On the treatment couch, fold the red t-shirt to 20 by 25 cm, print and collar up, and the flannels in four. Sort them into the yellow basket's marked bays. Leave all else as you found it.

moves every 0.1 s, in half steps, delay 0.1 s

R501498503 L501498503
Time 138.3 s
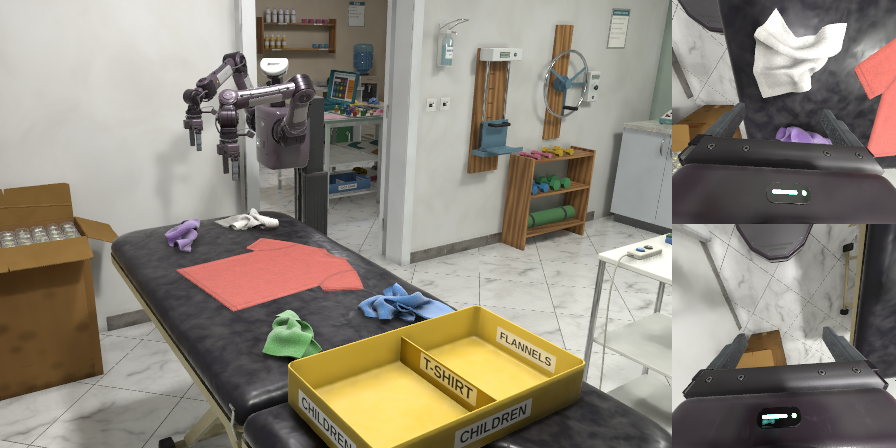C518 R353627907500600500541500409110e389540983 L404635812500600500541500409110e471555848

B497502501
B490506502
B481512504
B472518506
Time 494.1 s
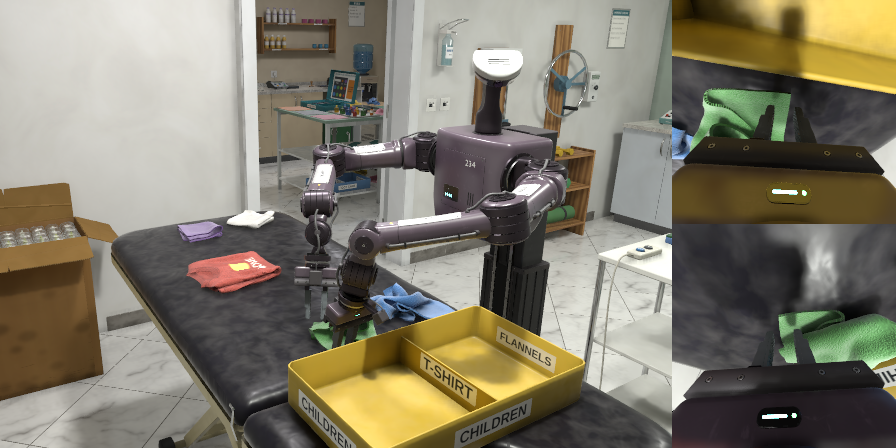C518 R487677600497594466600500491027e497594696 L503677564485597520419499441027e585590543

R503510503500504500500 L504508502
R503510503 L502508501
R503510503500504500500e501498494 L502508501500498500500
R503508503e501498494 L501508503
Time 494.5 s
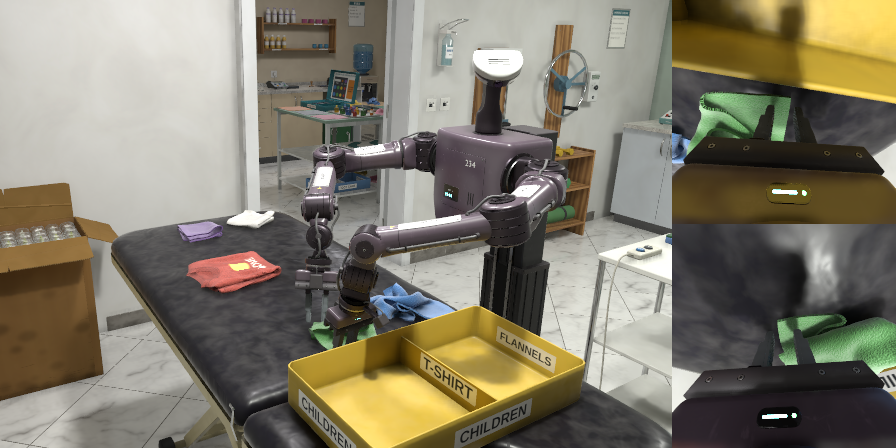C518 R487679601496594466599500488027e497595696 L503680564485597520420499441027e585591543

R504508502500504500500 L502508501
hold
R501502503
hold
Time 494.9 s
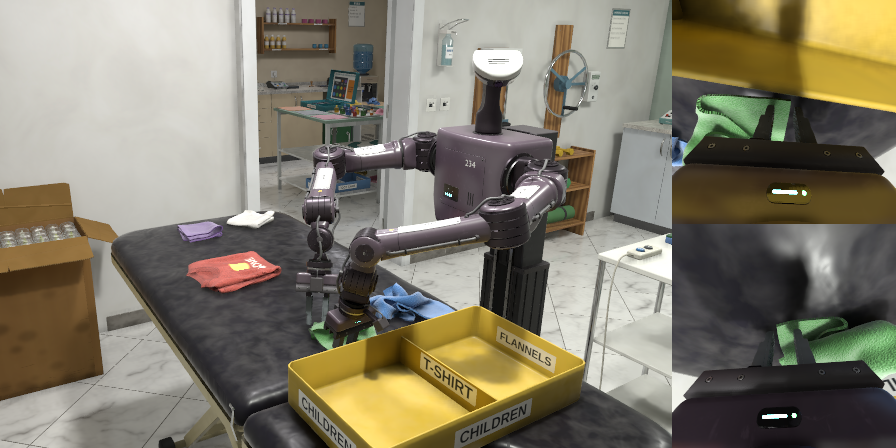C518 R488681601495594466599500486027e497595696 L503681564485597520420500440027e585592543

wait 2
R502500501 L501500503
R502502501 L501502503
R502506501
R503506503 L504502502
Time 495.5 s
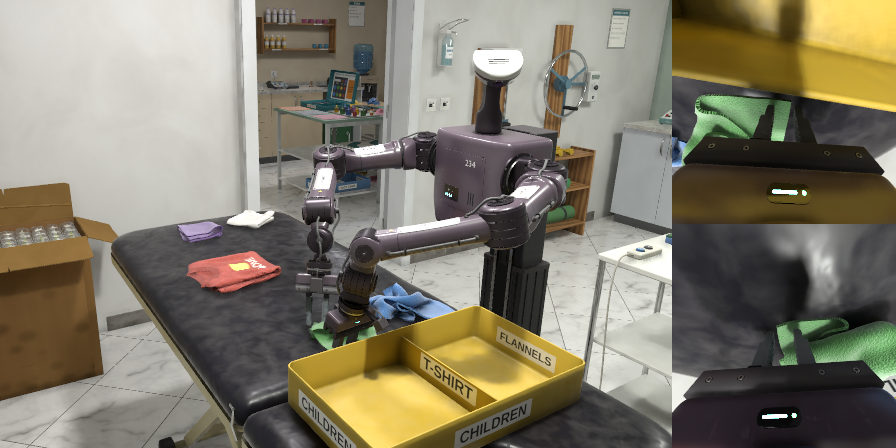C518 R488682601495594466599500486027e497595696 L503682564485597520420500440027e585592543

R503504503
hold
L502502501
R501506503
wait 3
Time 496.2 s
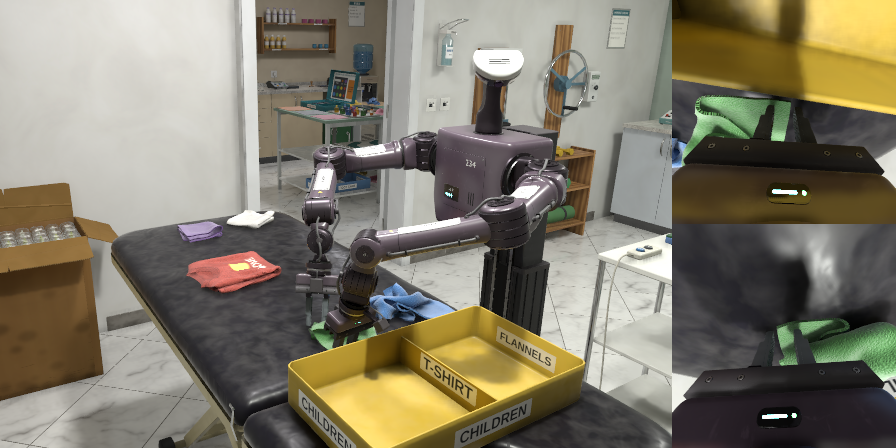C518 R488682601495594466599500486027e497596696 L503682564485597520420499440027e585592543

R501506503500500496500 L502502501502500494500
R501506503498500488494 L502504501507500488495
R501506503498500488500 L500504500507500490500
L502502501
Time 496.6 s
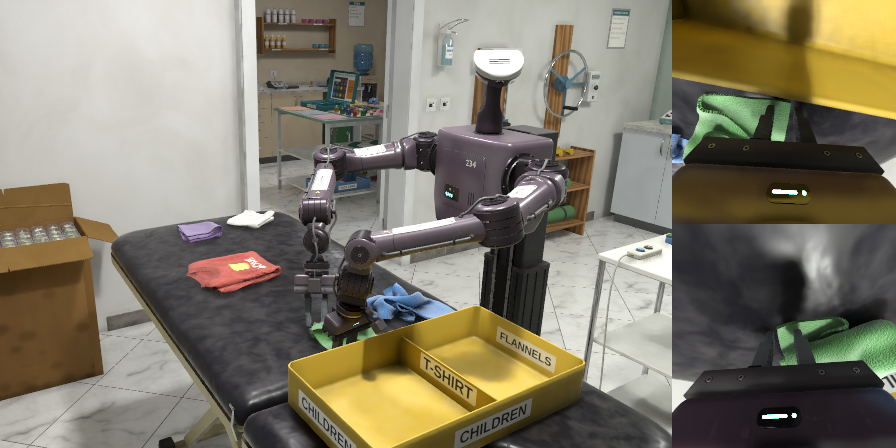C518 R487682601501594465599494486027e497596696 L503682564490597523420506440027e582592545

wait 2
R501506503
hold
L502504501
hold
L502502501500500500497
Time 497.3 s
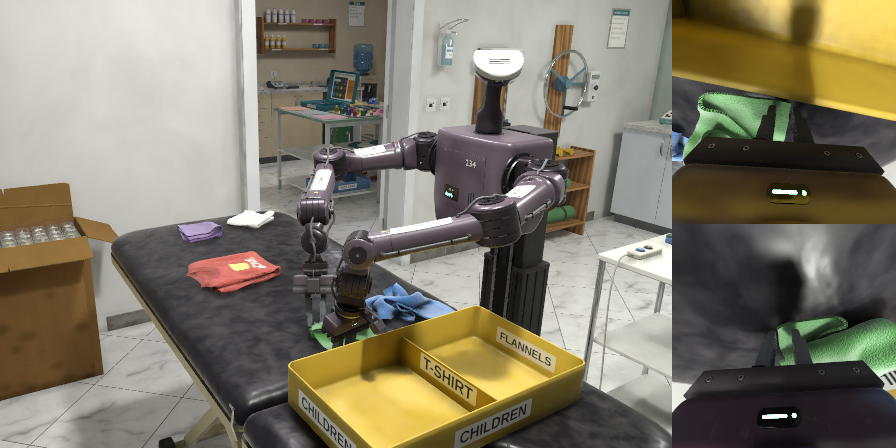C518 R488682601502594465599493486021e497596696 L503682564490597524420507440022e581593546

L502502501500500500490
L502502501500500500490
R501504503 L502504501500500500490
L502504501500500500507
hold
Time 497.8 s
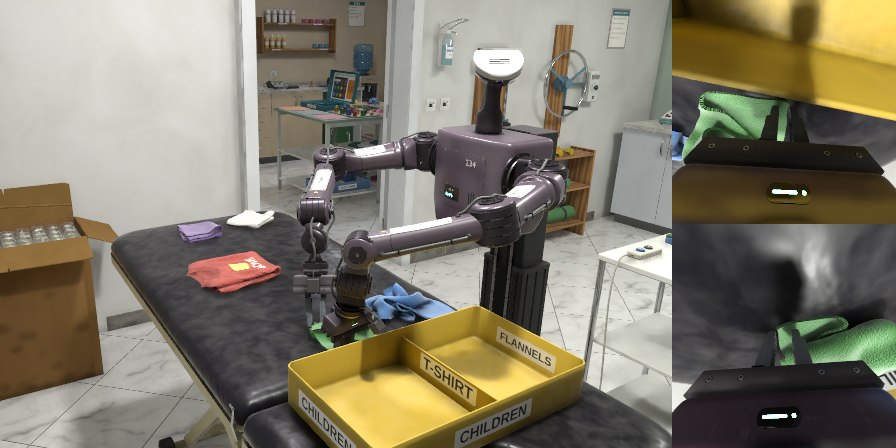C518 R488682601502594465599493486021e497596696 L503682564490597524420507440013e581592546

L504502502
R501506503502500501496 L504502502498500499496
R503506503 L506504502
R506504502500500500492 L507504503500500500492
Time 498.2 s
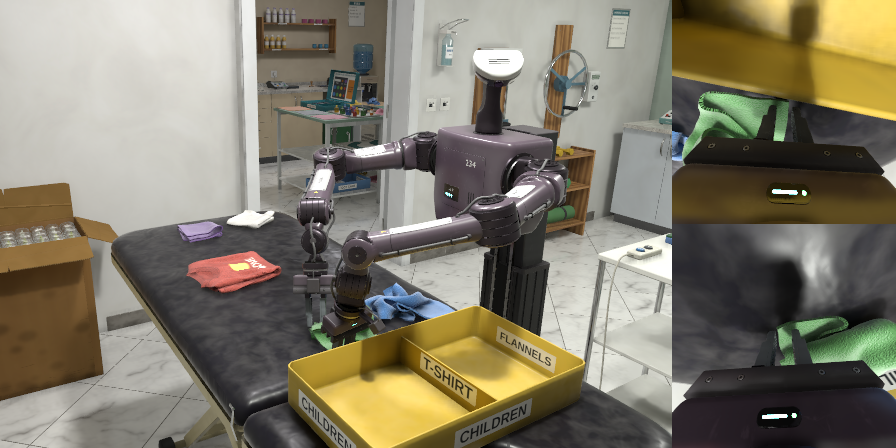C518 R488682601502594465599493486021e497596696 L503682564491597524420507440021e581592546

L507504503
R508506501500500500490 L508504506500498500480
R508506501502500501492 L507504505
R510506502502500501494 L508504506
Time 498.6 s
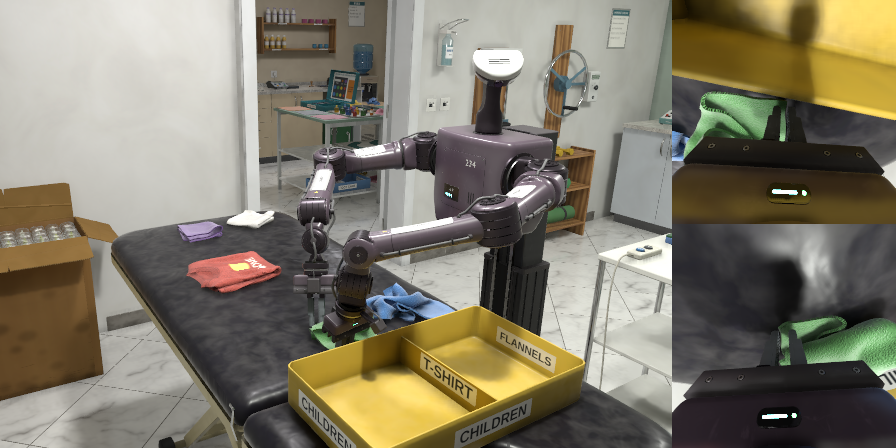C518 R488682601502593465599493486012e497597696 L504682564490597524420507440006e582593545

R512508503 L510508507
R514506502 L512506507
L510506507
hold
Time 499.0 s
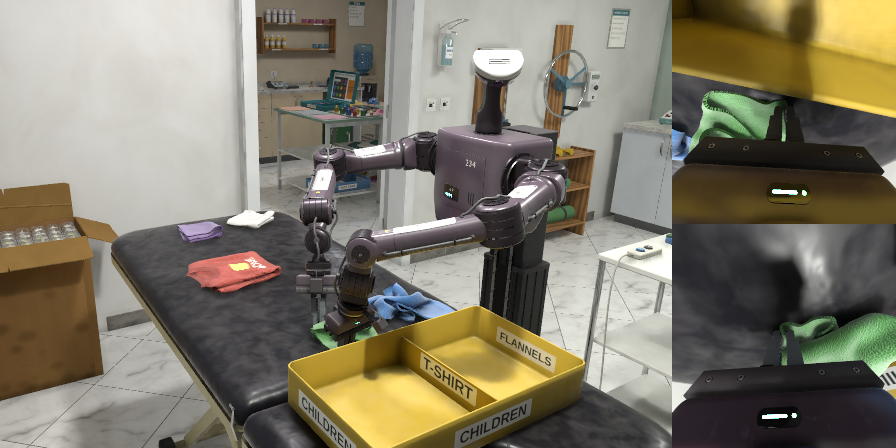C518 R490682600501594465599493486007e497597696 L505682565490597524420506440004e583593545

hold
hold
R506506502
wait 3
R503504503 L506504502
R502488505 L505488504
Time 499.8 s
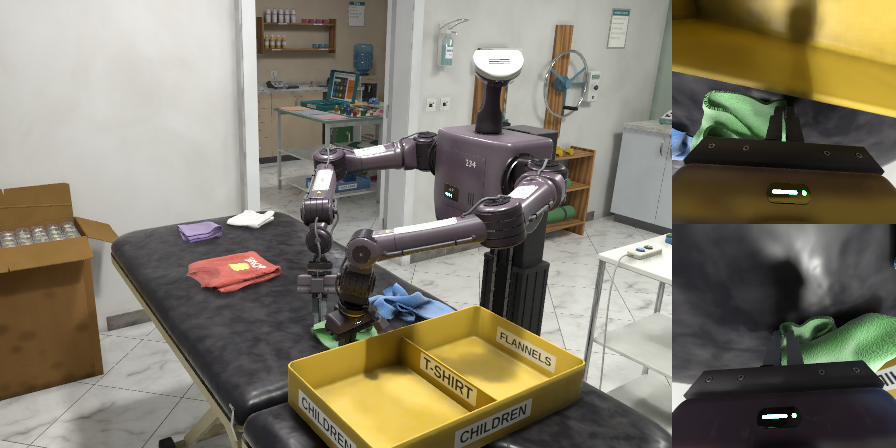C518 R490682600501594465599493486007e497597696 L505682565490597524421506440004e583593544

R501470507 L504470506
R496448509499498502500 L499448508499502502500
R488432512498496506500 L493432506498502506500
R479426513497490512500 L488428502495502511500
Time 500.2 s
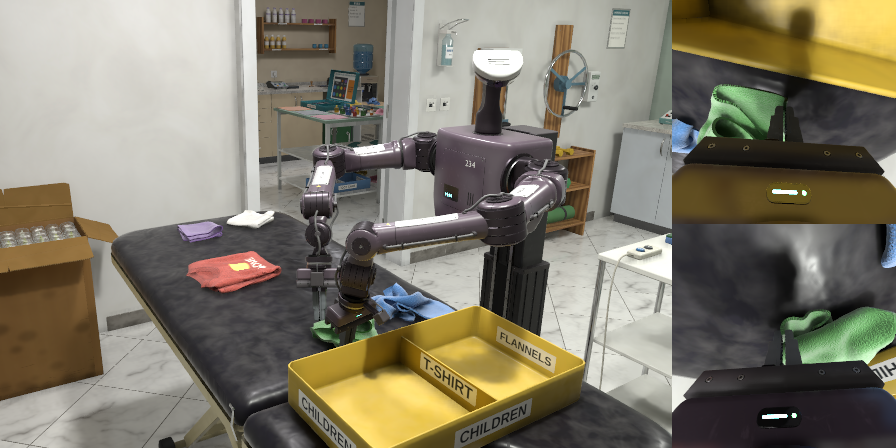C518 R489676601501594465599494487004e497594698 L505676566490597523420506440002e584590544

R468430513497484516500 L481430498493502517500
R459434509495480522500e500460515 L475432493491504520500
R456434507495476526500 L471432492490504524500
R454432506495474526500 L470432494489504526500
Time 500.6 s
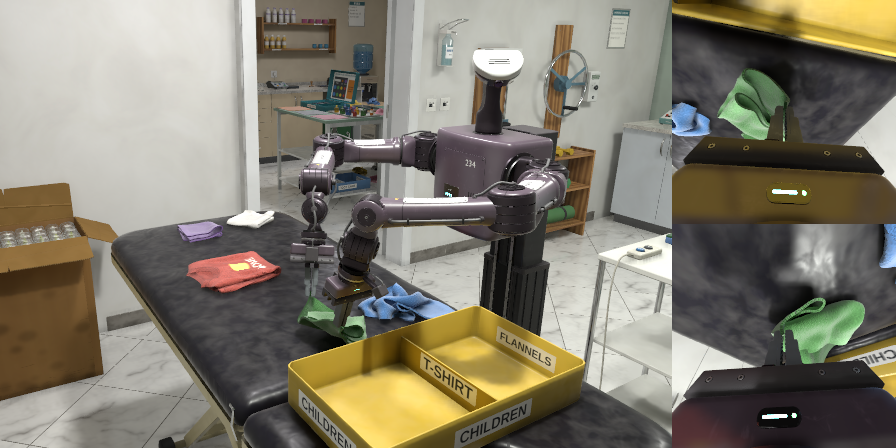C518 R483660604494592462600506498004e496586703 L500660565479596519419494442002e588583541

R457434508495476526500 L473434493489504526500
R462430508494480524500 L475430493491504522500
R466430509496482520500 L478430495491502520500
R468428508497484518500 L479428498492502518500
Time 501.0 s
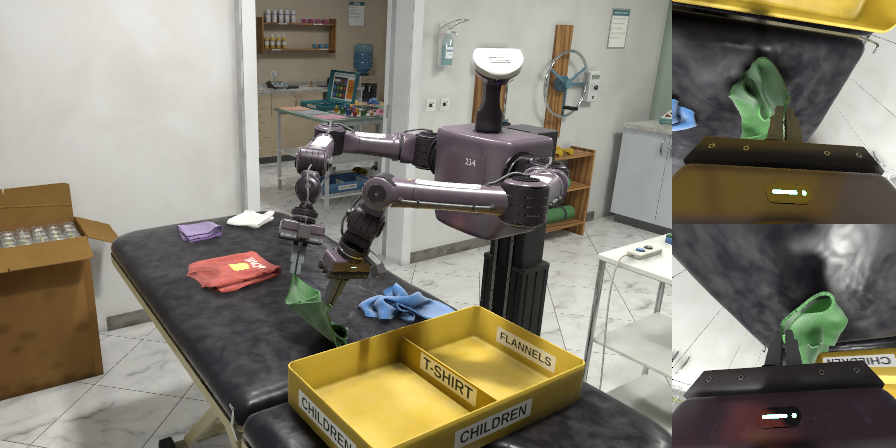C518 R473645605484589456596525515004e497579708 L494645563463592512420475445002e593579539

R471428507497484518500 L481428498495502517500e506474502
R473428508497486516500e508470512 L482428497496502515500
R473428508496486515500e509468510 L484428497494502515500
R473426506496486515500 L484424497494502515500
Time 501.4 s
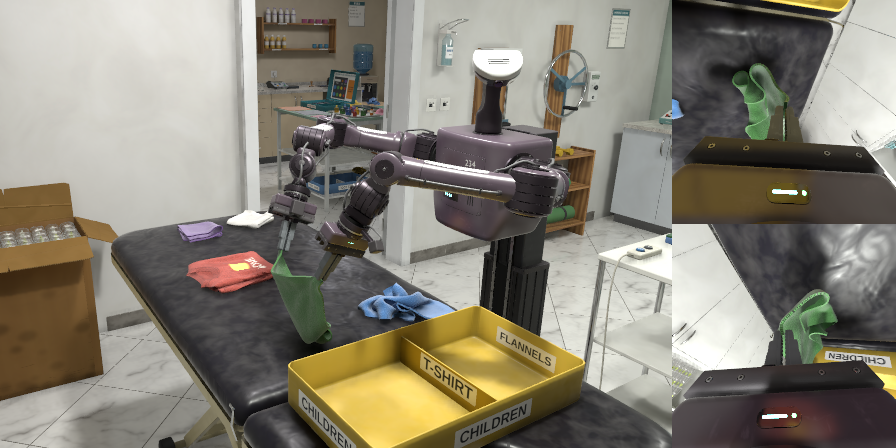C518 R466630607478585452589538525004e498573712 L489630562451587509423462448002e595573539

R477428508496488514500 L485426500494502515500
R477432508497490512500 L487432499494502513500
R482440507498490510495 L489440500495502511500
R487452505499492508500 L492452499497502507500
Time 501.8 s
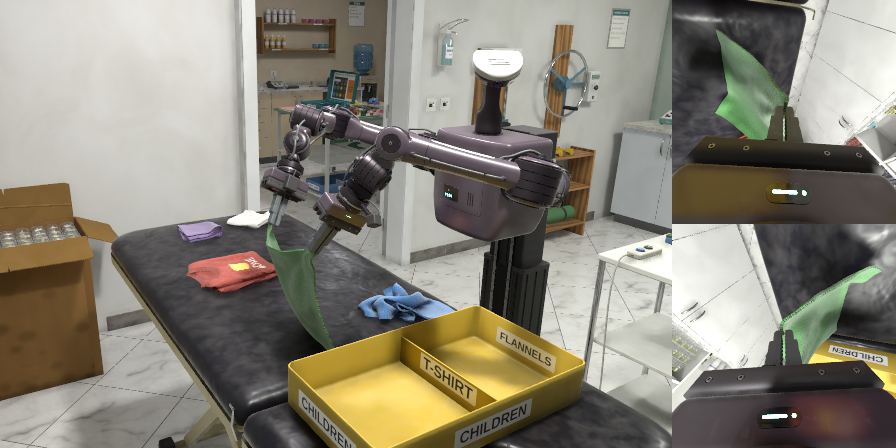C518 R460614608474581447582548532004e500567715 L485614562442582506427452451002e596569539

R492464503499496506500 L496464500498500506500
R497480501500498504500 L499480502498500504500
R502492501 L502492501
L502498501
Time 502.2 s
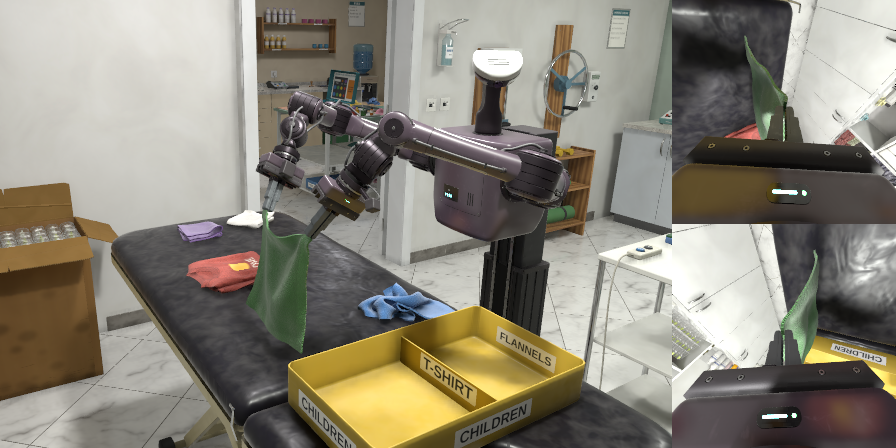C518 R457606609472579446578552536002e501565715 L484606562439579505429448452002e596566540

hold
hold
hold
hold
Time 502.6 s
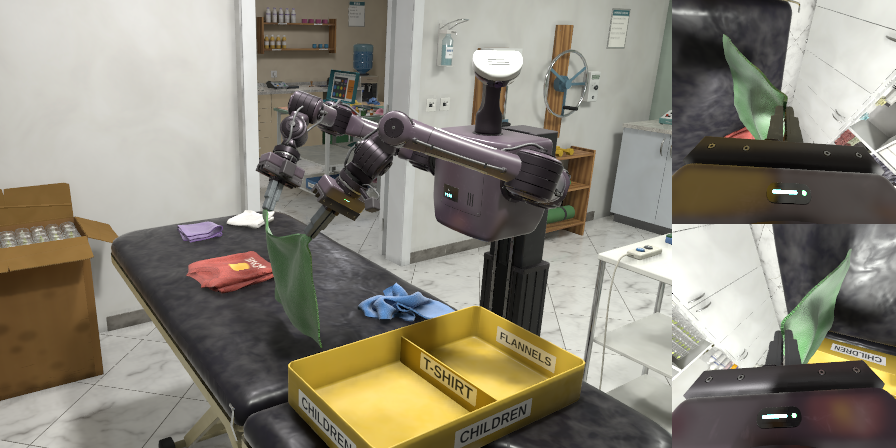C518 R457606608472579446578552536002e501565715 L484606561439579505429448453002e596566540

hold
L504500500
hold
hold
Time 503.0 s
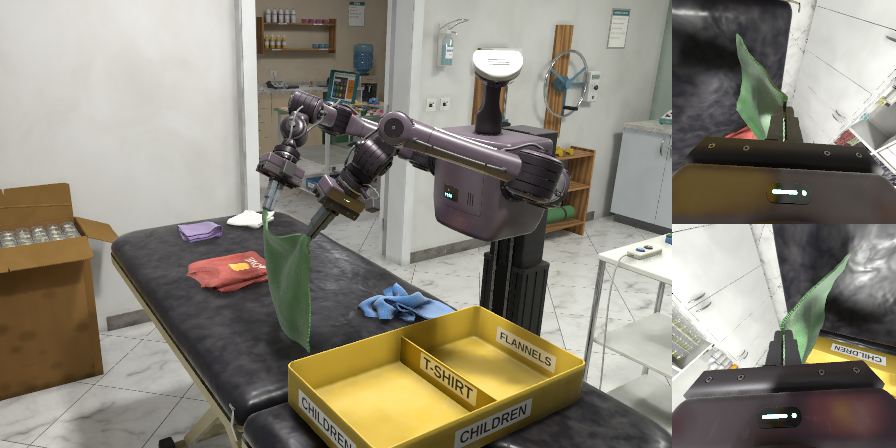C518 R457606608472579446578552536002e501565715 L484606561439579505429448453002e596566540

hold
hold
hold
hold
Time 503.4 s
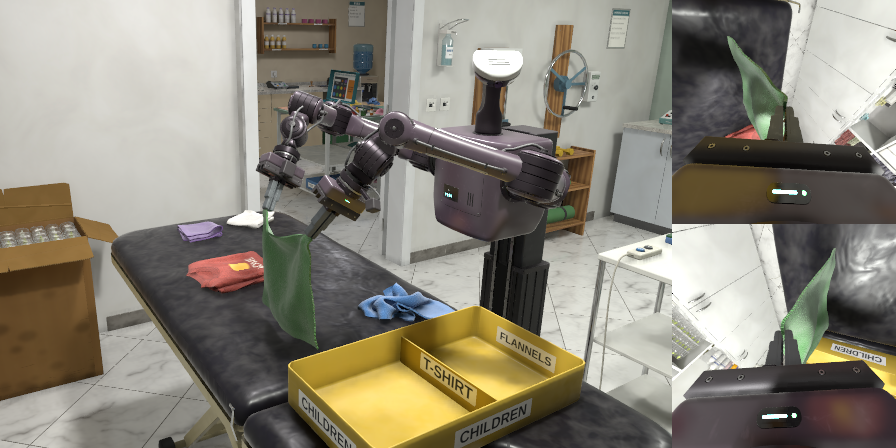C518 R457606608472579446578552536002e501565715 L484606561439579505429448453002e597566540

hold
hold
hold
hold
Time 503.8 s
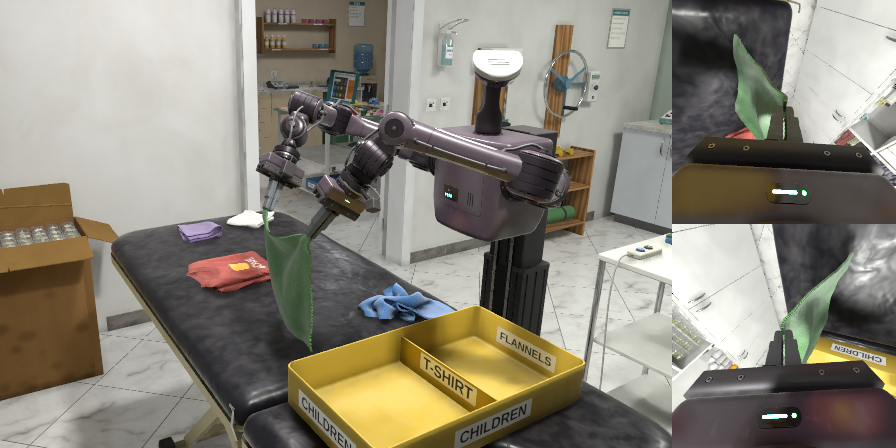C518 R457606608472579446578552536002e501565715 L484606561439579505429448453002e597566540

hold
hold
hold
hold
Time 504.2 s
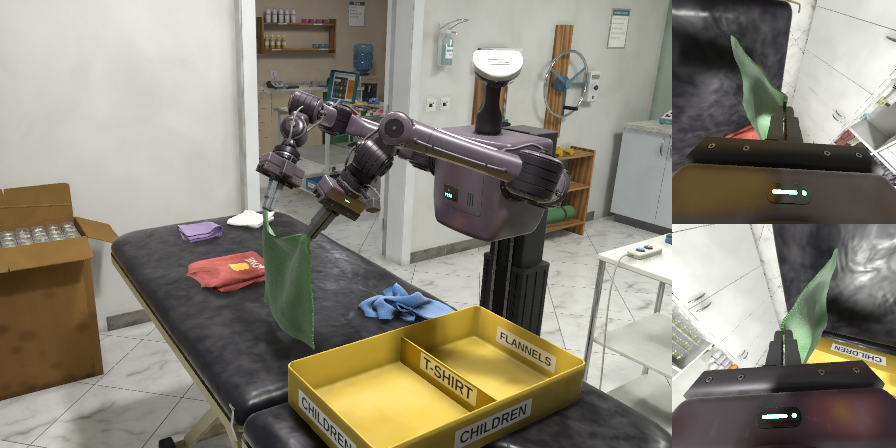C518 R457606608472579446578552536002e501565715 L484606561439579505429448453002e597566540

hold
hold
hold
hold
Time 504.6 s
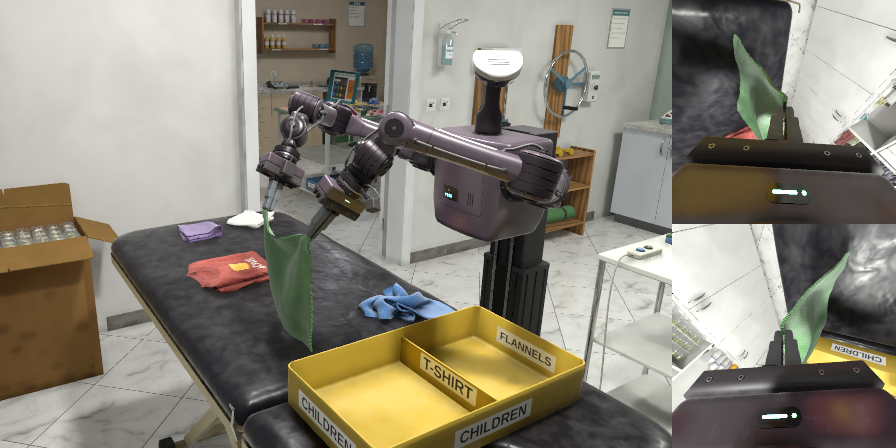C518 R457606608472579446578552536002e501565715 L484606561439579505429448453002e597566540

hold
hold
hold
hold
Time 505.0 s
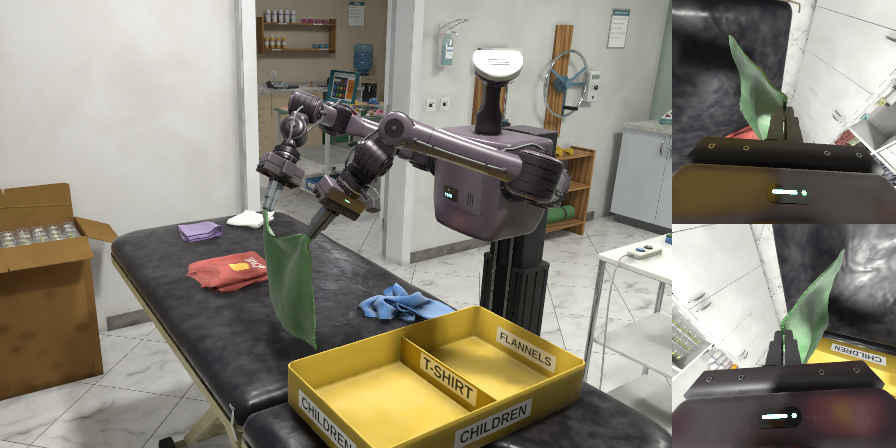C518 R457606608472579446578552536002e501565715 L484606561439579505429448453002e597566540

hold
hold
hold
hold
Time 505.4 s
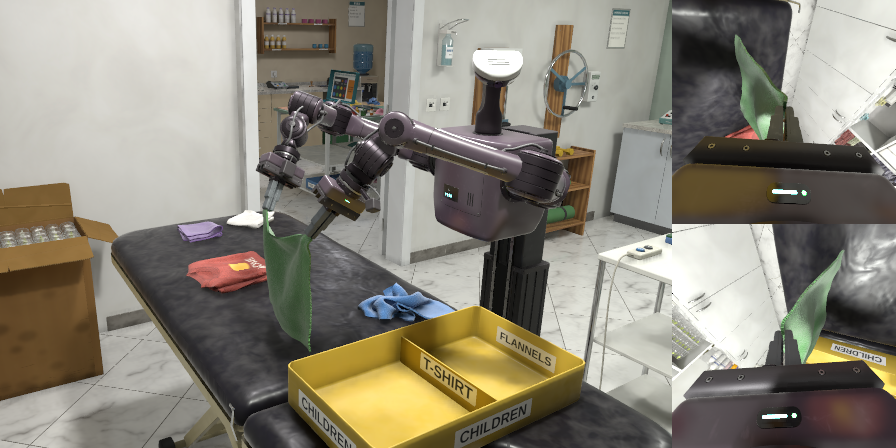C518 R457606608472579446578552536002e501565715 L484606561439579505429448453002e597566540

hold
hold
hold
hold
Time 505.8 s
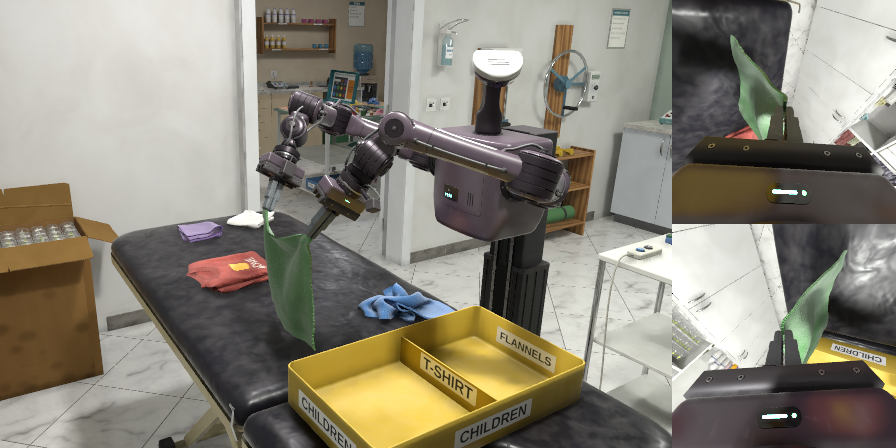C518 R457606608472579446578552536002e501565715 L484606561439579505429448453002e597566540

hold
hold
hold
R484512497 L490512489
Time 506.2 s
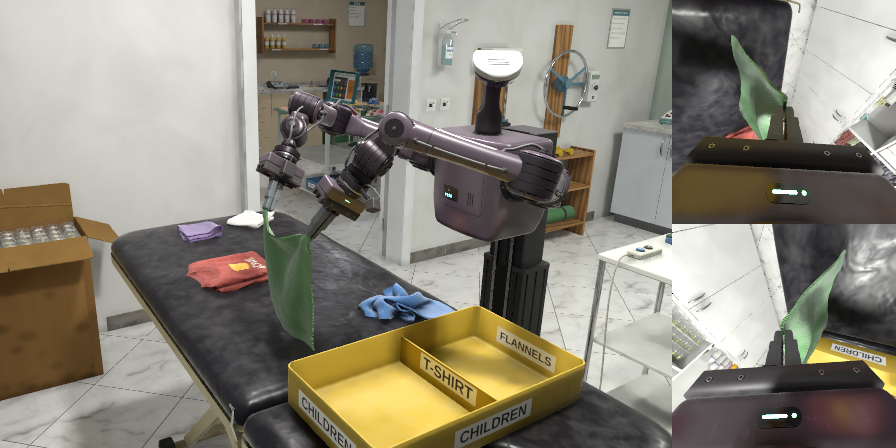C518 R457606608472579446578552536002e501565715 L484606561439579505429448453002e597566540

R468530493 L477528477
R468546493497500501500 L475544476499500502500
R479554498497500501500e493520497 L485552485e492520499
R510552513502500496500 L514552504503500499500e506518492
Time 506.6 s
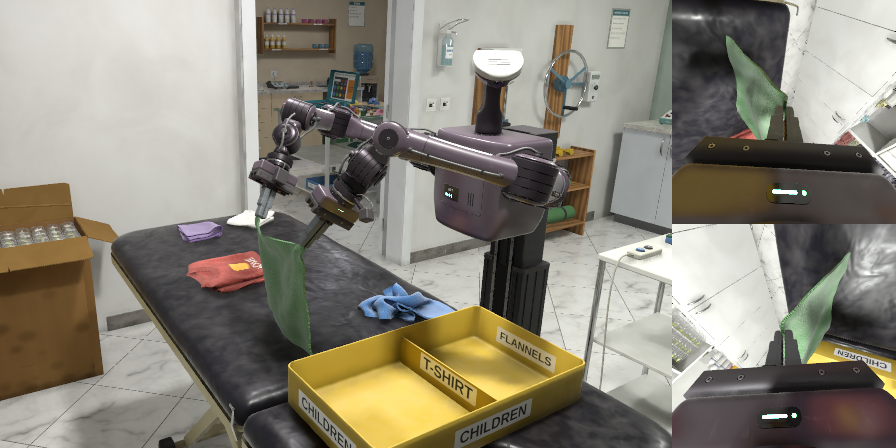C518 R452612607472579445578552535002e500567713 L480612557439579505429448453002e594569540

R541546526503500493500 L543546521504500495500
R556546531504500491500 L559546530504500491500
R556548531507500490500 L558548532505500489500
R553552529507500488500 L553552529507500488500
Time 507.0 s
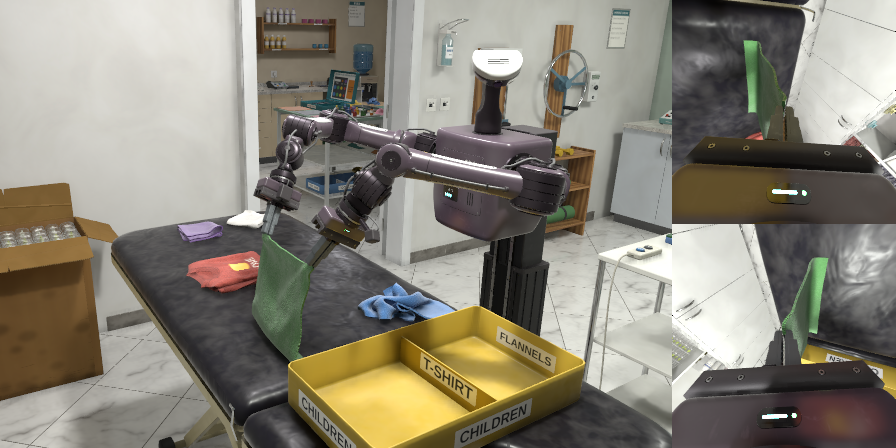C518 R458624611476581447580548536002e500571719 L486624561442581507427452451002e598573537

R551554528507498488500 L549554528508500486500
R551550528507498488500 L551550528508500486500
R555548530508500486500 L555548530508500486500
R556546531509500484500 L556546531508500486500
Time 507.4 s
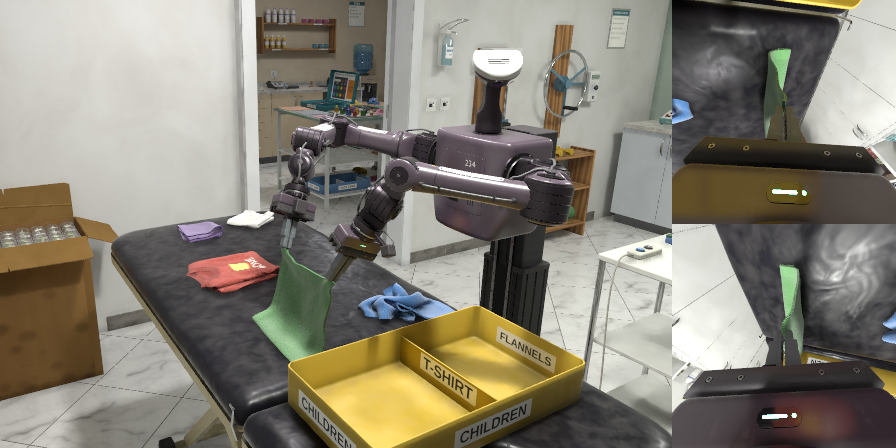C518 R469635617483586451584539539002e500576723 L497635567450586511423462449002e602578535

R558546532509500484500e502510510 L556546533508500486500e509510495
R556544533509500484500e502506510 L556544531509500484500
R556542533509500484500 L556542531509500484500
R553540529509500484500 L553540529509500484500
